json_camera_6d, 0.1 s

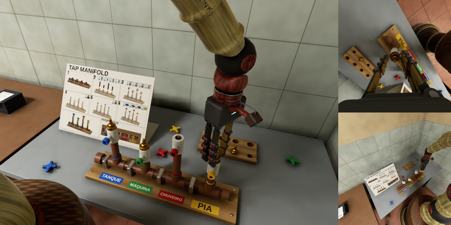R 131 113 605, -2 83 56, -80 33 -51, 41. Base. Camera 638, 2 -82 -57
{"arm": {"position": [0.131, 0.113, 0.605], "rotation": [0.602, 0.460, -0.653, -0.798, 0.328, -0.505], "gripper": 0.041}, "base": [0.000, 0.000, 0.000]}

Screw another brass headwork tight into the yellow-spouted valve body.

{"arm": {"position": [0.130, 0.114, 0.605], "rotation": [0.923, 0.230, -0.307, -0.383, 0.514, -0.768], "gripper": 0.041}, "base": [0.000, 0.000, 0.000]}
